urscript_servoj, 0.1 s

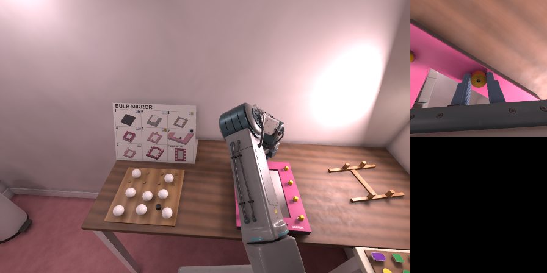R joints -11 63 -43 84 50 53 101, 633 -153 48, 1 0 -100, 52 -85 0, 25. Torso joints 524. Base. Camera 9 148 782, 75 -2 -67, -2 -100 0
servoj([-0.1956, 1.0982, -0.7535, 1.4687, 0.8723, 0.9244, 1.7634])
rq_move(198)
set_torso([0.524])
set_base([0.000, 0.000, 0.0000])

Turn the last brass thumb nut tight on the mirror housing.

servoj([-0.2379, 1.1337, -0.8357, 1.4682, 0.9462, 0.9770, 2.2156])
rq_move(254)
set_base([0.000, 0.000, 0.0002])
